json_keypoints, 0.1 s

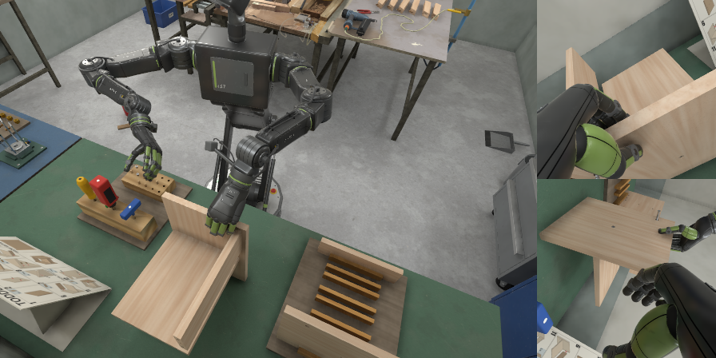R 563 -176 1063, 88 -19 -44, 21 98 -1, 67, tips 15 6 125, 21 88 125, 4 88 125, -12 89 122, -28 90 109. L 698 115 1087, 2 -18 -98, -97 22 -6, 11, tips 17 -32 124, 21 -58 124, 4 -58 124, -11 -58 121, -26 -58 109. Base. Camera 1086 289 1778, -63 -8 -77, -19 98 6
{"right": {"points": [457.6, -153.0, 1115.0, 553.8, -218.8, 1062.9, 572.2, -133.9, 1062.2], "thumb": [15.2, 6.1, 124.8], "index": [21.0, 88.1, 125.4], "middle": [4.0, 87.9, 125.5], "ring": [-12.4, 89.0, 121.7], "little": [-27.9, 90.3, 108.8]}, "left": {"points": [695.5, 136.6, 1205.1, 682.5, 118.0, 1086.3, 713.0, 111.3, 1088.1], "thumb": [17.2, -31.9, 123.6], "index": [20.9, -57.9, 124.5], "middle": [3.8, -58.3, 123.9], "ring": [-10.9, -58.4, 120.7], "little": [-25.8, -58.4, 109.1]}, "base": [0.0, 0.0, 0.000]}

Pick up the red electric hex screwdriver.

{"right": {"points": [464.0, -206.6, 1131.1, 549.5, -271.7, 1062.4, 569.3, -187.2, 1061.7], "thumb": [15.3, 5.8, 124.8], "index": [21.0, 88.3, 125.4], "middle": [3.7, 87.0, 125.4], "ring": [-12.4, 89.3, 121.6], "little": [-27.8, 90.5, 109.2]}, "left": {"points": [695.3, 137.0, 1200.7, 686.6, 117.5, 1082.2, 706.4, 113.1, 1083.2], "thumb": [21.8, -76.9, 98.5], "index": [19.4, -30.0, 108.6], "middle": [5.3, -42.3, 114.9], "ring": [-10.6, -50.3, 116.7], "little": [-25.5, -55.2, 108.2]}, "base": [-0.1, -0.1, 0.000]}
